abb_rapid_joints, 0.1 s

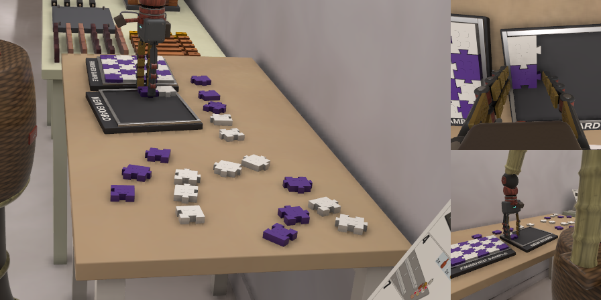R joints -27 12 35 106 0 26 6, 444 209 44, 0 0 -100, 37 -93 0, 60. Torso joints 265. Base. Camera 667 -1633 659, 0 92 -39, 100 4 9
MoveAbsJ [-26.9,11.8,35.5,106.3,-0.5,26.2,5.8], vmax, fine, tool0;
g_MoveTo 59.5;
Set_torso [264.8];
Set_base [0.0,0.0,0.0];

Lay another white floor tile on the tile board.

MoveAbsJ [-26.7,11.5,35.2,106.5,-0.5,26.6,5.6], vmax, fine, tool0;
g_MoveTo 66.4;
